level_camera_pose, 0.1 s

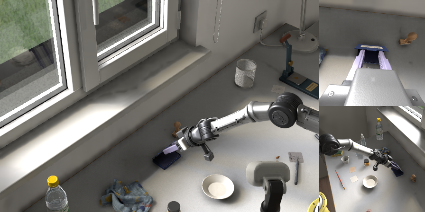R 64 1334 1291, -46 77 43, 68 0 74, 34. Camera 1405, 1 66 75, 100 -2 0
R516834573454577543568500574034

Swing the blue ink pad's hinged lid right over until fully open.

R515833574452576544568500574034
